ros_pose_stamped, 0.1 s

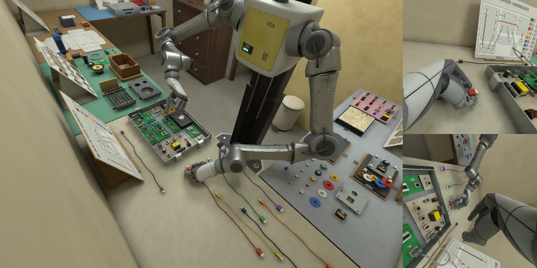R 573 -50 199, 65 17 -74, -26 97 0, 18, tips 15 26 134, 17 75 135, 7 47 80, -11 44 71. L 603 139 8, 4 -71 -70, -100 -6 0, 15, tips 15 -29 134, 16 -73 136, 7 -47 80, -11 -43 71. Base. Camera 896 491 760, -47 -48 -74, -77 63 7
right_pose: {position: {x: 0.5729, y: -0.0497, z: 0.1989}, orientation: {x: -0.124, y: 0.925, z: 0.047, w: 0.357}}
right_gripper: {position: 0.0185}
right_thumb: {thumb_x: 0.0146, thumb_y: 0.0263, thumb_z: 0.1338}
right_index: {index_x: 0.0168, index_y: 0.0747, index_z: 0.1352}
right_middle: {middle_x: 0.0068, middle_y: 0.0472, middle_z: 0.0805}
right_ring: {ring_x: -0.0106, ring_y: 0.0436, ring_z: 0.0712}
left_pose: {position: {x: 0.6032, y: 0.1391, z: 0.0080}, orientation: {x: 0.672, y: -0.632, z: 0.280, w: 0.264}}
left_gripper: {position: 0.0146}
left_thumb: {thumb_x: 0.0150, thumb_y: -0.0290, thumb_z: 0.1344}
left_index: {index_x: 0.0163, index_y: -0.0726, index_z: 0.1358}
left_middle: {middle_x: 0.0066, middle_y: -0.0470, middle_z: 0.0800}
left_ring: {ring_x: -0.0108, ring_y: -0.0434, ring_z: 0.0712}
base: {forward: 0.0000, left: 0.0000, turn_left: 0.000}

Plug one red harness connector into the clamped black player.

right_pose: {position: {x: 0.5733, y: -0.0496, z: 0.1987}, orientation: {x: -0.124, y: 0.925, z: 0.047, w: 0.356}}
right_gripper: {position: 0.0183}
right_thumb: {thumb_x: 0.0149, thumb_y: 0.0262, thumb_z: 0.1338}
right_index: {index_x: 0.0167, index_y: 0.0747, index_z: 0.1352}
right_middle: {middle_x: 0.0069, middle_y: 0.0468, middle_z: 0.0800}
right_ring: {ring_x: -0.0106, ring_y: 0.0436, ring_z: 0.0713}
left_pose: {position: {x: 0.6032, y: 0.1392, z: 0.0062}, orientation: {x: 0.673, y: -0.632, z: 0.281, w: 0.262}}
left_gripper: {position: 0.0083}
left_thumb: {thumb_x: 0.0160, thumb_y: -0.0335, thumb_z: 0.1344}
left_index: {index_x: 0.0163, index_y: -0.0671, index_z: 0.1358}
left_middle: {middle_x: 0.0064, middle_y: -0.0474, middle_z: 0.0798}
left_ring: {ring_x: -0.0108, ring_y: -0.0434, ring_z: 0.0713}
